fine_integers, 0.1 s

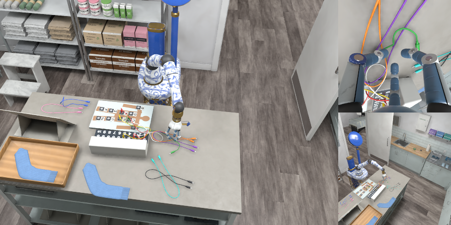R 616 221 60, 28 -9 -96, 93 -24 29, 30, tips 0 -23 146, 20 12 146, -20 11 147. Base. Camera 1857 306 1796, -64 -6 -76, -11 99 1
61640,22143,5999,22824,17713,2480,2976,0,-2283,14635,1965,1181,14648,-1984,1141,14682,0,0,0

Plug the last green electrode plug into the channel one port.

62645,22591,6039,19574,20282,1660,1525,0,-1566,14335,1052,619,14198,-966,536,14183,16,3,1
